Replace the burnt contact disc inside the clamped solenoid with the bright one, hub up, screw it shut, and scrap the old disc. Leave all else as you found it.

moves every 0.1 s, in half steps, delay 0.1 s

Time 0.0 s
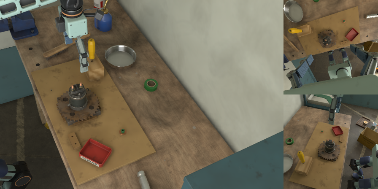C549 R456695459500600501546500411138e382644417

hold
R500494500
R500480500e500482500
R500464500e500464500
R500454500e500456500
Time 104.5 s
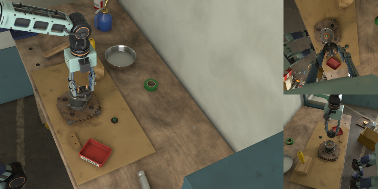C549 R459730458500600500588500547055e387631419

R469520546
R483528526
R494532510
R497530503
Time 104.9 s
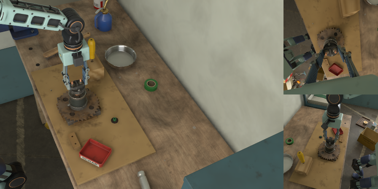C549 R453735467500600500588500547055e387631421

R500518500
hold
hold
hold
R500500500
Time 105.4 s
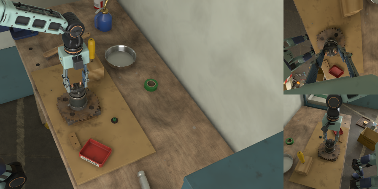C549 R453739467500600500588500547055e388632422

R502502501
hold
hold
R500500500
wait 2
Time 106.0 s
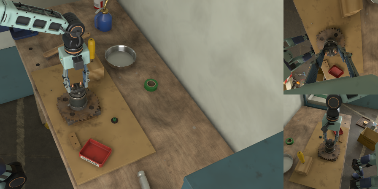C549 R453739467500600500588500547055e388632422

hold
R498500499
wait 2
R500500500
hold
R500502500
R500508500
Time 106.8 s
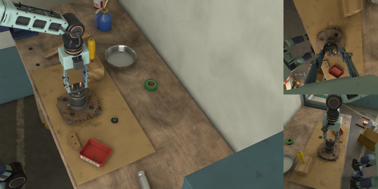C549 R453739467500600500588500547055e388632422

R500516500
R500512500
R500508500
hold
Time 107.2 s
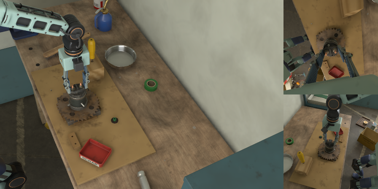C549 R453740467500600501589500547055e389632423

hold
hold
hold
hold
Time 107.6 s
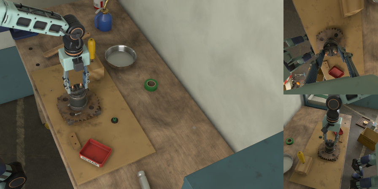C549 R453741467500600501588500547055e389632423

hold
hold
hold
hold
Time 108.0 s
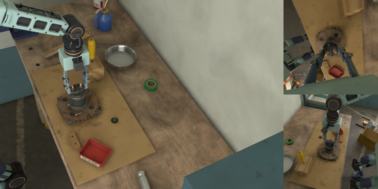C549 R453741467500600500588500547055e389632423

R500500500500500500500
hold
hold
hold
R500500500500500500513
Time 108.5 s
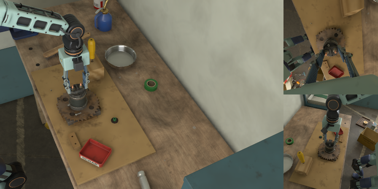C549 R453741467500600500588500547055e389632423

hold
hold
hold
hold
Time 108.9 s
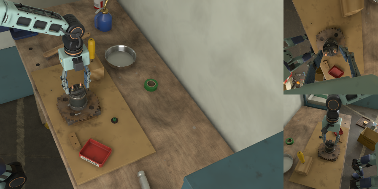C549 R453741467500600500588500547068e389632423

hold
hold
hold
hold
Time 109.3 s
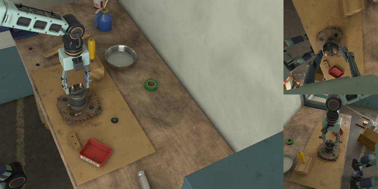C549 R453741467500600500588500547068e389632423

hold
hold
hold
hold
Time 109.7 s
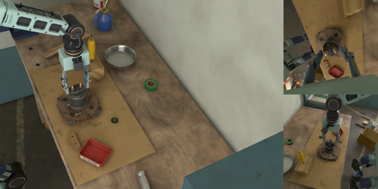C549 R453741467500600500588500547068e389632423

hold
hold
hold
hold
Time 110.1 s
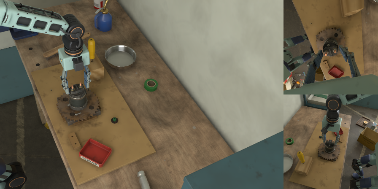C549 R453741467500600500588500547068e389632423

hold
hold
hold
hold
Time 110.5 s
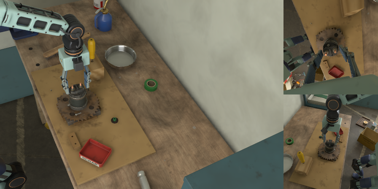C549 R453741467500600500588500547068e389632423

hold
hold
R499492504
R494486509
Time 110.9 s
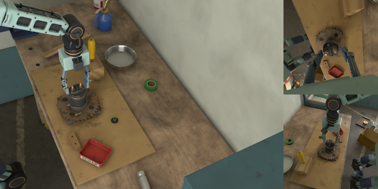C549 R453741467500600500588500547068e389632423

R492484514491498501500
R491486518482498502500
R487492527475496503500
R484496528473494502500
